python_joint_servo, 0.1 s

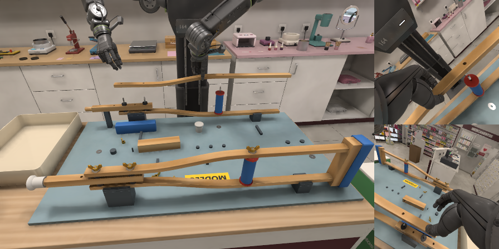R joints -1 129 -34 133 2 0 133, 387 -331 301, 0 34 -94, 100 0 0, 40, tips 12 13 105, 20 66 106, 5 66 105, -9 33 56, -18 33 51. L joints 105 2 -126 83 145 -81 -127, 390 0 241, -1 5 -100, 99 -10 -2, 18, tips 11 -25 104, 13 -56 104, 3 -55 105, -11 -54 102, -23 -54 92. Torso joints 920. Base. Camera 1207 -118 551, -83 5 -55, 7 100 -1
right.servo_j([-0.016, 2.247, -0.586, 2.322, 0.039, -0.006, 2.316])
right.gripper.move(0.040)
right.move_thumb(0.012, 0.013, 0.105)
right.move_index(0.020, 0.066, 0.106)
right.move_middle(0.005, 0.066, 0.105)
right.move_ring(-0.009, 0.033, 0.056)
right.move_little(-0.018, 0.033, 0.051)
left.servo_j([1.826, 0.041, -2.202, 1.455, 2.528, -1.408, -2.220])
left.gripper.move(0.018)
left.move_thumb(0.011, -0.025, 0.104)
left.move_index(0.013, -0.056, 0.104)
left.move_middle(0.003, -0.055, 0.105)
left.move_ring(-0.011, -0.054, 0.102)
left.move_little(-0.023, -0.054, 0.092)
torso.move(0.920)
base.move(0.000, 0.000, 0.000)

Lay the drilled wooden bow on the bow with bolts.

right.servo_j([-0.132, 2.171, -0.518, 2.344, 0.025, -0.130, 2.289])
right.gripper.move(0.041)
right.move_index(0.020, 0.066, 0.105)
right.move_middle(0.005, 0.065, 0.105)
right.move_ring(-0.009, 0.034, 0.056)
left.servo_j([1.826, 0.040, -2.201, 1.453, 2.529, -1.409, -2.219])
left.gripper.move(0.003)
left.move_thumb(0.014, -0.061, 0.085)
left.move_index(0.017, -0.032, 0.094)
left.move_middle(0.004, -0.044, 0.100)
left.move_ring(-0.011, -0.051, 0.101)
